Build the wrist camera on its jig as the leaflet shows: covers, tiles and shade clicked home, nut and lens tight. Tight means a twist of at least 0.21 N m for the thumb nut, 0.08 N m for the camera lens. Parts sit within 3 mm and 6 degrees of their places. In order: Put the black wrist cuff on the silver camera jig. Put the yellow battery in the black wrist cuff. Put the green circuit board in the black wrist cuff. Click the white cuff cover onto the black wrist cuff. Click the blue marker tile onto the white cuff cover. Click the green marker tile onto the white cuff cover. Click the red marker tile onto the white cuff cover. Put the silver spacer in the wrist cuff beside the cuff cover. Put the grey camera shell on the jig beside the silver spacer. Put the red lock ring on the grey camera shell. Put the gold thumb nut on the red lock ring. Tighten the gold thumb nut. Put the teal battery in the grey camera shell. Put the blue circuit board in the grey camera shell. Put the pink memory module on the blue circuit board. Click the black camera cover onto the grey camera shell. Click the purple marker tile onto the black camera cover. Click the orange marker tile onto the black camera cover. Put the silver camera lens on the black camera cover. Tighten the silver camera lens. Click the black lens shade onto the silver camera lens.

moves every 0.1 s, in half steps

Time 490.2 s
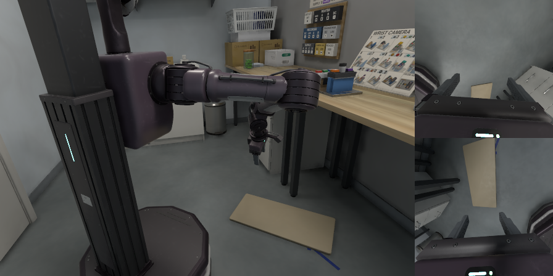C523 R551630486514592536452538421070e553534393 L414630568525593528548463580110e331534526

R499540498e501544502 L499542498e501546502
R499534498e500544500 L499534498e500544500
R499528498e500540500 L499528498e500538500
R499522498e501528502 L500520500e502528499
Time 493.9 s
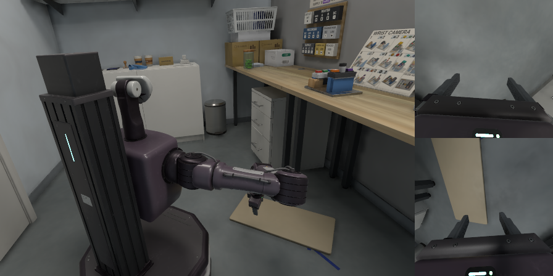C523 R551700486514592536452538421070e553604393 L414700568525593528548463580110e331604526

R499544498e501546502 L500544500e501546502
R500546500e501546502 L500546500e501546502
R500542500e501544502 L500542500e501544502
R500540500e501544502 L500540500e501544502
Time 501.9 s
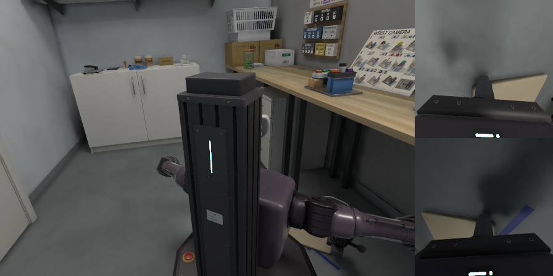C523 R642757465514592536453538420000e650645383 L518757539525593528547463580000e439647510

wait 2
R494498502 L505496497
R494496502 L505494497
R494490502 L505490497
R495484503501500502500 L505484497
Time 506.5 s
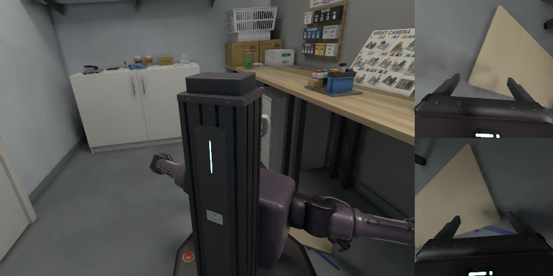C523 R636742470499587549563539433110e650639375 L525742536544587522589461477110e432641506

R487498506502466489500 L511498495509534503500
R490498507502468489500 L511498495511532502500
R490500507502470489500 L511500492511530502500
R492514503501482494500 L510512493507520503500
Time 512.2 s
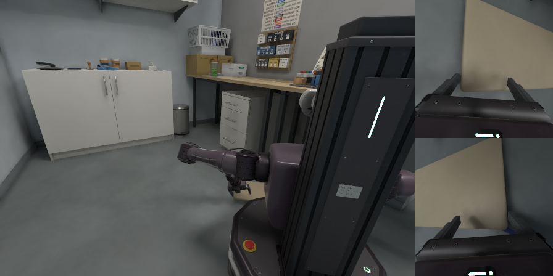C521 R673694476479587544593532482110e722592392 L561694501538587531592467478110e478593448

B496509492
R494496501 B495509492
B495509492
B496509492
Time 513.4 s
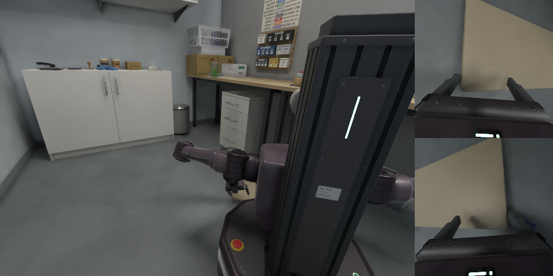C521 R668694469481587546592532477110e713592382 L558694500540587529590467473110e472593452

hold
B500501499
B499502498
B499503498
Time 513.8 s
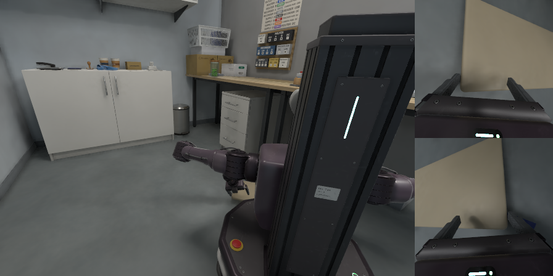C521 R668694469481587546592532476110e712592382 L558694500540587528590467472110e472593452

B498504497
B497505496
B497506495
B497507494
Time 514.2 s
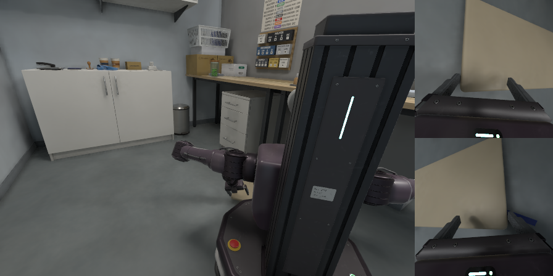C521 R667694467482587546592532475110e710592380 L557694499540587528590467471110e470593453

B496508493
B496509493
B496509492
B496509492
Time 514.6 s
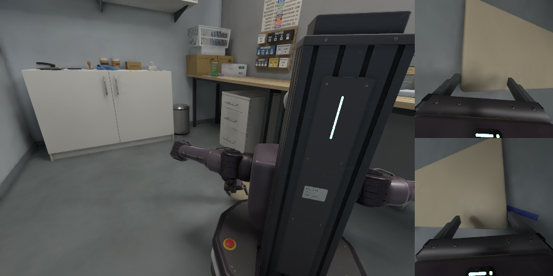C521 R665694465483587546591532473110e706592376 L556694499541587527589467469110e468593455

B495509492
B495509492
B495509492
B496509493
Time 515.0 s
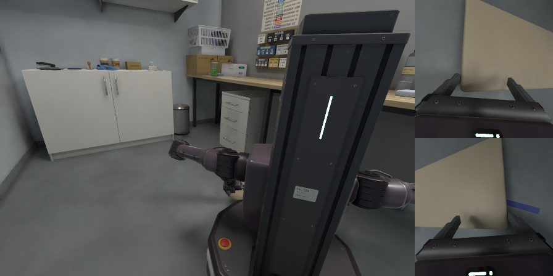C521 R663694461484587547590532471110e702592372 L555694499542587526589467467110e466593457

B496509493
B497508493
B497507494
B497506495
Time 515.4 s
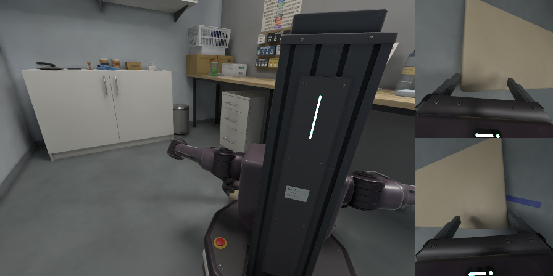C521 R661694459485587547590532469110e698592369 L553694499542587525588467465110e464593458

B497505496
B498504497
B499503498
B499501498
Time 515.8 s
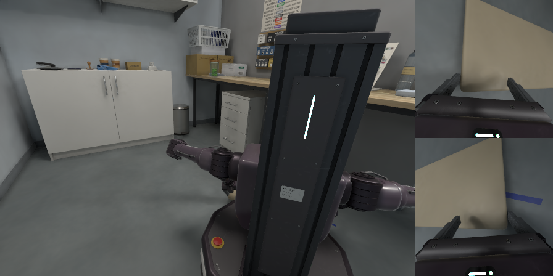C521 R660694458486587547589532468110e696592368 L552694499543587525588467464110e463593459

hold
B500501499
B499502499
B498503497
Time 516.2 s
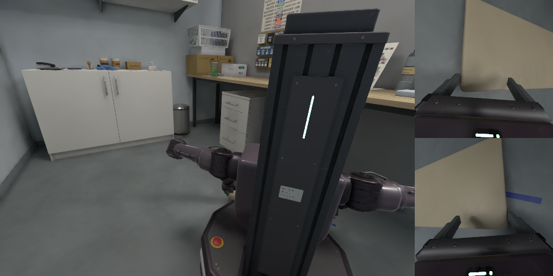C521 R659694458486587547589532468110e695592367 L553694499543587525587467464110e462593460

B498505496
B498506495
B497507495
B496507494
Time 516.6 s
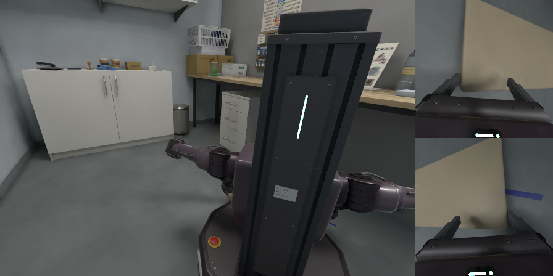C521 R658694456486587547589532467110e693592365 L552694499543587524587467463110e461593461

B496508493
B496508493
B496509493
B495509492
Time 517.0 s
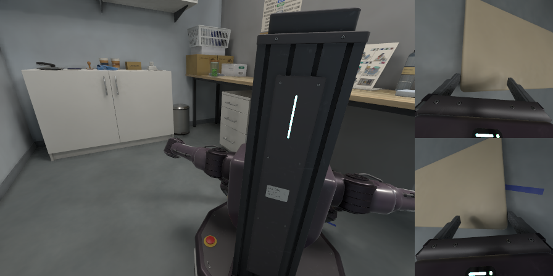C521 R656694454487587548588532465110e689592362 L550694498543587523586467461110e459593463

B495509491
B496509492
B496509493
B496509493
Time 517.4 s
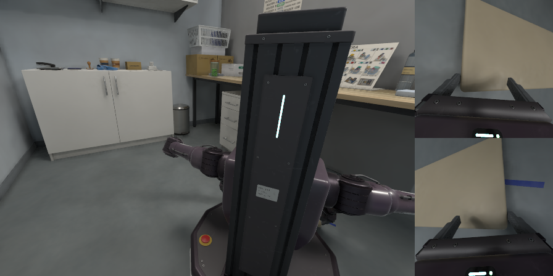C521 R653694451489587548587532463110e684592358 L549694498544587522585467459110e457593465

B496508493
B496508493
B497507494
B497506495
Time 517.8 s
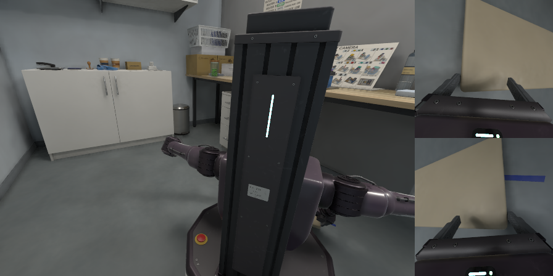C521 R651694449490587548586532461110e680592356 L548694498544587521584467457110e455593466

B498504496
B498503497
hold
B499501499
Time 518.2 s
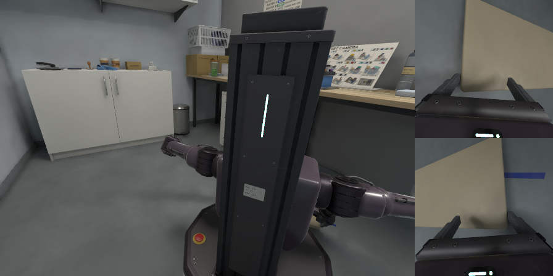C521 R650694448490587548586532460110e678592354 L547694498545587521584467456110e454593467

B500501499
B499502499
B499503498
B498504497
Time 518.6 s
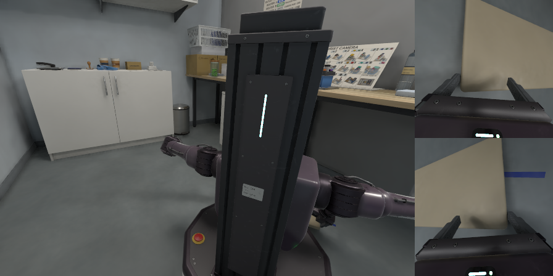C521 R650694447490587548586532460110e677592354 L547694498545587521584467456110e454593468

B498505496
B497506495
B497507494
B496507493
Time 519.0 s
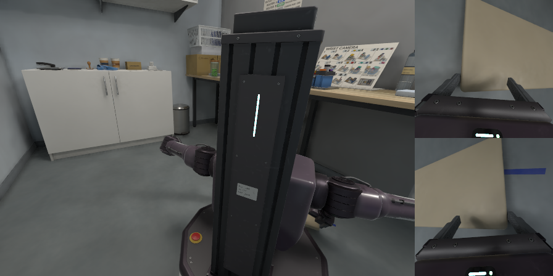C521 R648694446491587548585532459110e674592352 L546694498545587520583467455110e452593469

B496508493
B496509493
B496509492
B495509492
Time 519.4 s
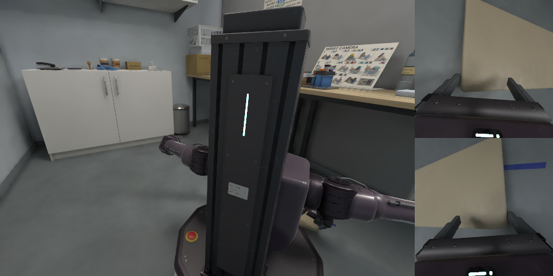C521 R646694443492587549584532457110e669592349 L545694498545587519582467453110e451593471

B495509492
B496509492
B496509492
B496509493
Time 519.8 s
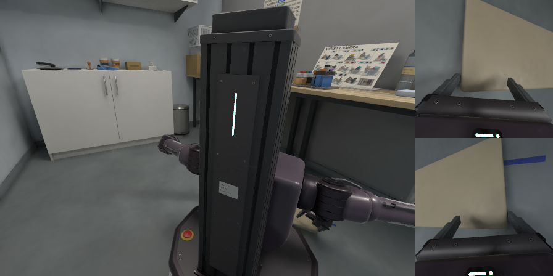C521 R643694441493587549583532455110e664592346 L544694498546587518581467451110e449593473

B496508494
B497507494
B497506495
B497505496
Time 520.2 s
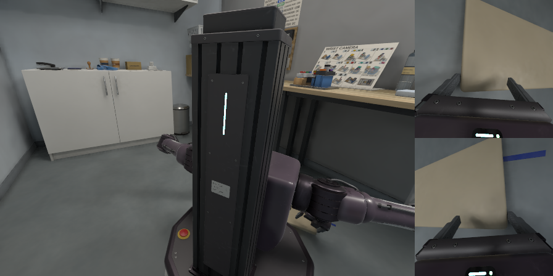C521 R641694439494587549582532453110e660592344 L542694498546587517580467449110e447593475

B498503497
B499502497
hold
hold
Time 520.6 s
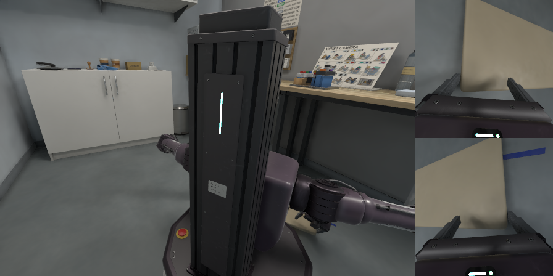C521 R640694438494587549582532453110e659592343 L542694498546587517580467449110e447593476

B499501499
B499503498
B498504497
B498505496
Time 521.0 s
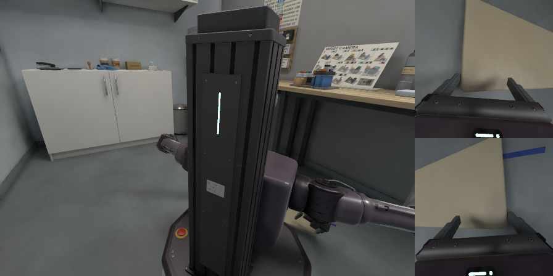C521 R639694438495587549582532452110e658592342 L542694498546587516579467448110e446593476

B497506495
B497507495
B496507494
B496508493
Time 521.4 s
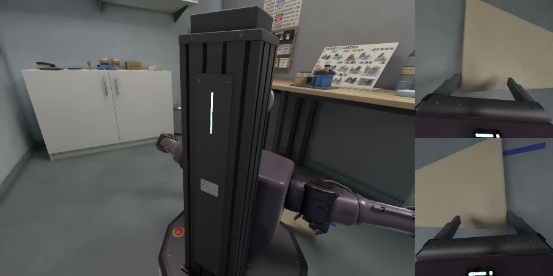C521 R637694436496587549581532451110e654592341 L541694498547587516578467447110e445593478

B496509492
B496509492
B496509492
B495509492
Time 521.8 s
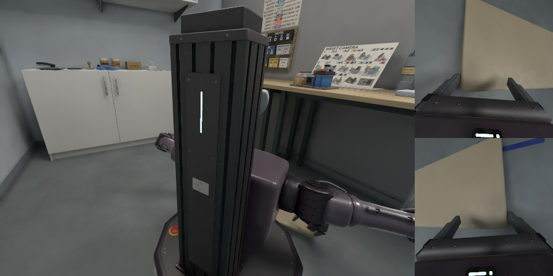C521 R634694434497587549580532449110e649592338 L539694498547587514577467445110e443593481

B495509492
B496509493
B496509493
B496508493
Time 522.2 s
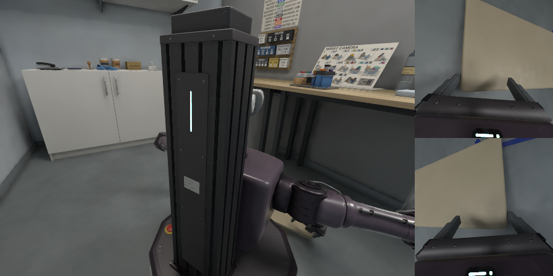C521 R631694432498587549579532447110e644592336 L538694499547587513576467443110e441593483

B496507494
B497506495
B498505495
B498504496
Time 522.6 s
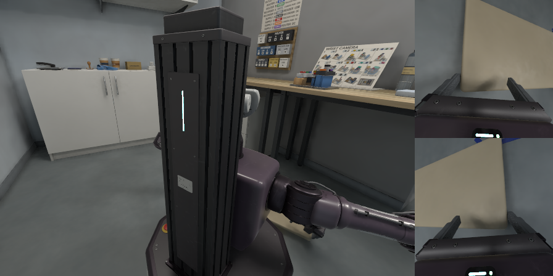C521 R629694431499587549578532446110e640592334 L537694499548587512575467442110e440593485

B498503497
B499502499
hold
B500501499
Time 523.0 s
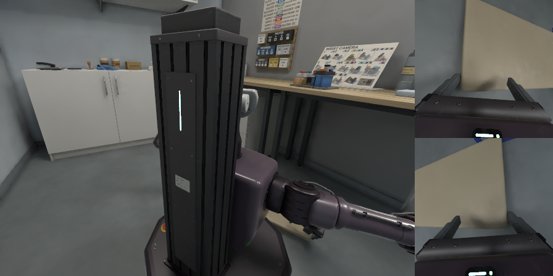C521 R629694430499587549577532445110e639592333 L537694499548587512574467442110e439593485

B499502498
B498503497
B498504497
B498505496
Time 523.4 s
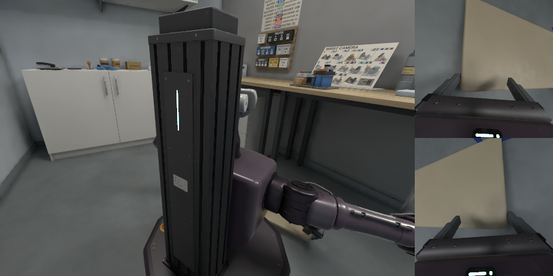C521 R628694430499587549577532445110e637592333 L536694499548587512574467441110e439593486

B497506495
B496507494
B496508493
B496509493
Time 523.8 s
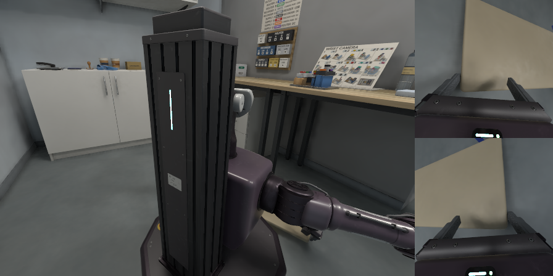C521 R625694428500587549576532443110e633592331 L535694499548587511573467440110e438593488

B496509492
B496509492
B496509492
B495509492
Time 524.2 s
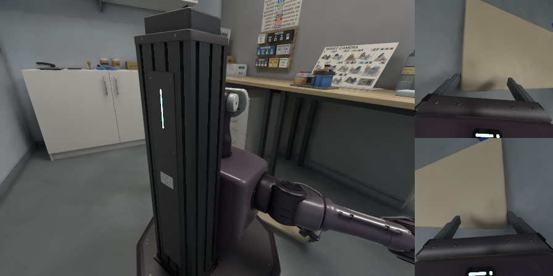C521 R622694426501587549575532442110e628592329 L534694499548587510572467438110e436593491

B495509492
B496509493
B496509493
B496508493
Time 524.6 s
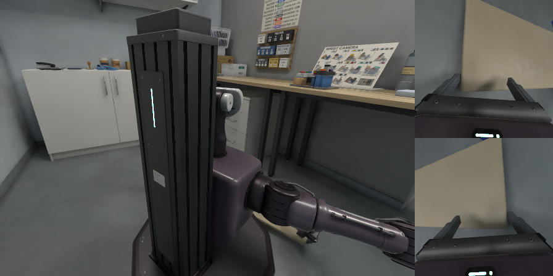C521 R619694425503587549573532440110e623592327 L533694499548587509570467437110e435593493

B497507494
B497505495
B498504496
B498504497
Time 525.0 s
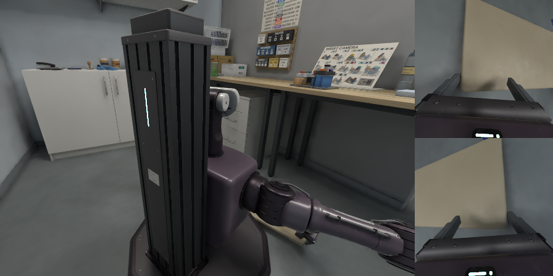C521 R617694423503587549572532439110e619592326 L532694499549587508569467435110e434593495

B499503498
hold
hold
B499501499
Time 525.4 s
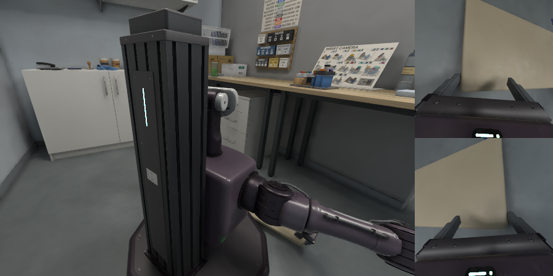C521 R617694423503587549572532438110e618592326 L532694500549587508569467435110e433593495

B499503498
B498504497
B498505496
B497506495
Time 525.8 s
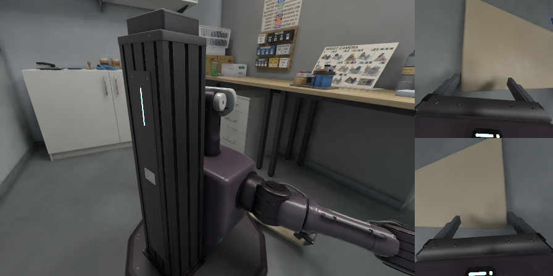C521 R616694423504587549571532438110e616592325 L531694500549587507568467435110e433593496

B497507494
B496507493
B496508493
B496509493
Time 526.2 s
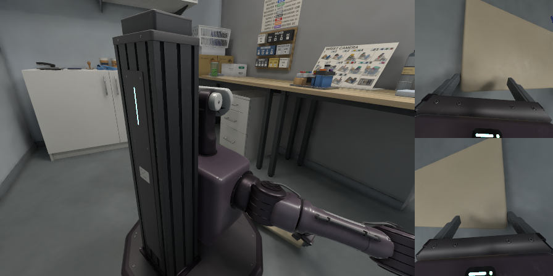C521 R613694421505587549570532436110e611592324 L530694500549587506567467433110e432593498

B495509492
B495509492
B495509492
B496509492
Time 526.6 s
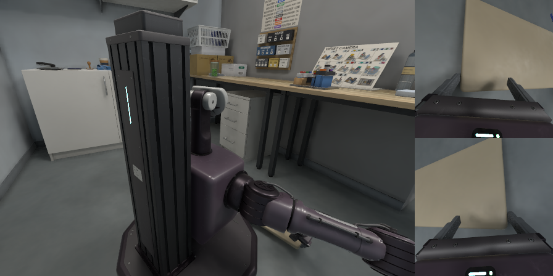C521 R610694419506587549569532435110e606592322 L529694500549587505565467432110e430593501

B496509492
B496509493
B496508494
B497507494
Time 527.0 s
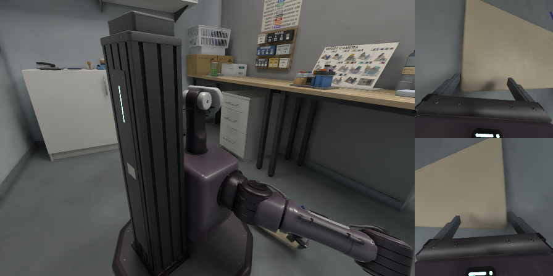C521 R606694418507587549567532433110e601592321 L527694501549587504564467430110e429593504

B497506495
B498505496
B498504497
B499502497
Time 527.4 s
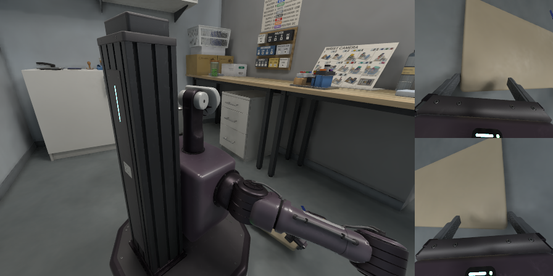C521 R605694417508587549566532432110e597592320 L526694501549587503563467429110e428593505

hold
B500501499
B499501499
B499502498
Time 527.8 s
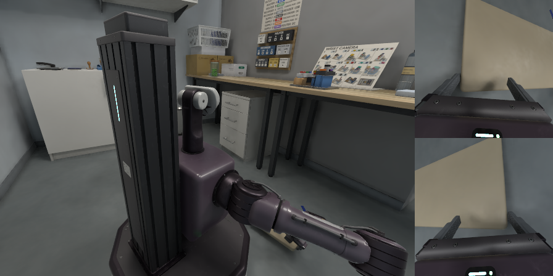C521 R604694417508587548566532432110e597592320 L527694501549587503563467429110e428593506

B498503497
B498505496
B497506496
B497507495
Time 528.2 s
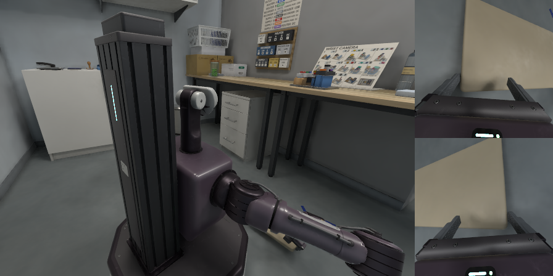C521 R603694416509587548565532431110e594592319 L526694501549587503562467428110e428593507

B496508494
B496508493
B496508492
B496509492
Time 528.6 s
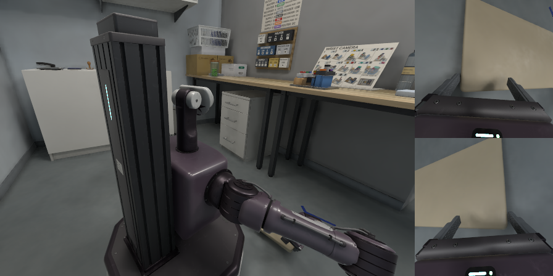C521 R600694415510587548564532430110e589592318 L525694502549587502560467427110e427593509

B495510492
B495510492
B495509492
B496509492
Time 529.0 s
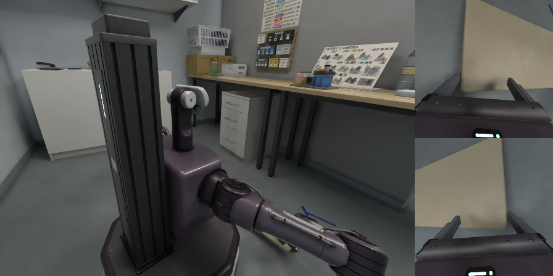C521 R596694414511587548562532428110e583592317 L523694502549587501558467426110e426593512

B496508493
B496508493
B496507494
B497506495
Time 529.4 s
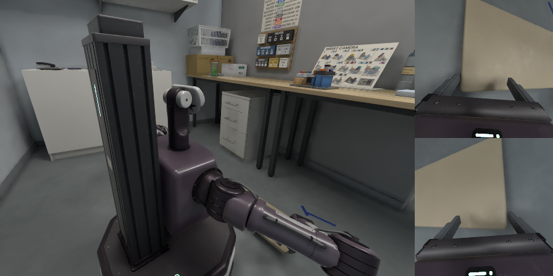C521 R594694413512587548561532427110e578592317 L522694503549587500557467425110e425593515

B498505495
B498505496
B498504497
hold
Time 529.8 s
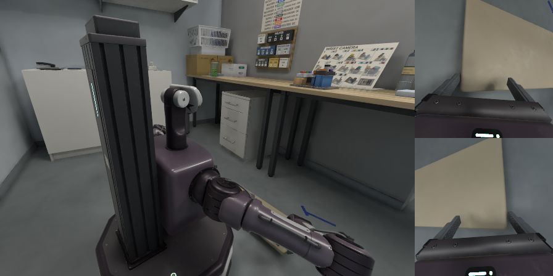C521 R592694412512587548560532426110e575592316 L522694503549587499556467424110e424593516

hold
B500501499
B499503497
B498505496
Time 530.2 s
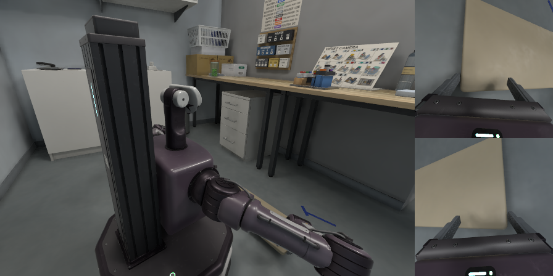C521 R591694412512587548559532426110e574592316 L521694503549587499556467424110e424593517

B497506495
B496508493
B495510491
B494511490
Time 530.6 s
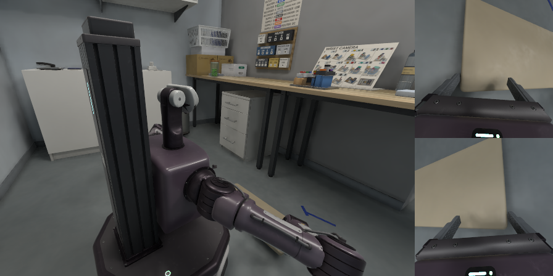C521 R588694411514587547558532425110e569592316 L520694504549587498554467422110e424593519

B494512490
B494513489
B493515488
B493515487
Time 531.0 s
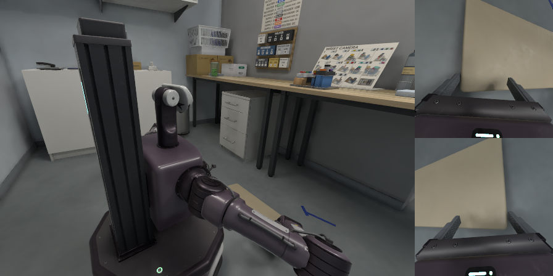C521 R583694410515587547555532423110e561592315 L518694504549587496551467421110e422593524

B493515487
B493515488
B493515488
B493514488
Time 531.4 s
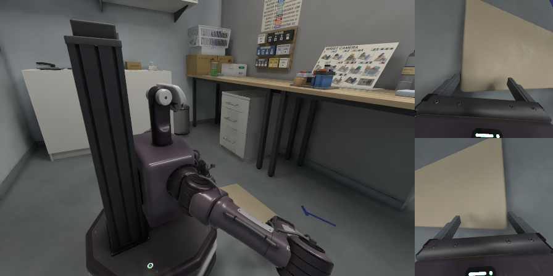C521 R577694409517587546552532421110e552592315 L516694506549587494548467419110e421593528

B493513488
B494512489
B495511491
B496509492
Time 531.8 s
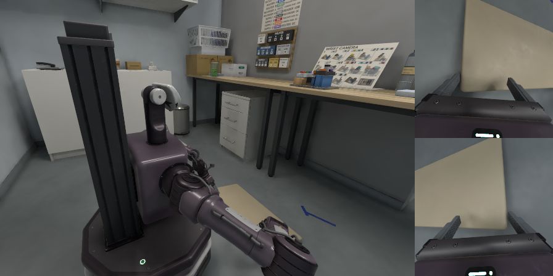C521 R572694407518587546550532419110e544592314 L515694506549587493546467417110e420593532

B496508493
B497506495
B498504497
B499502498
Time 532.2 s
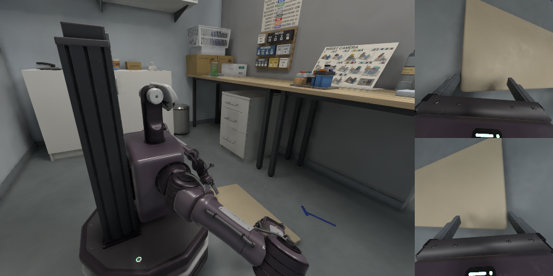C521 R570694407519587545548532418110e540592314 L514694507549587492544467416110e420593534

hold
hold
R497486505 L503488495
R497476505 L503476495
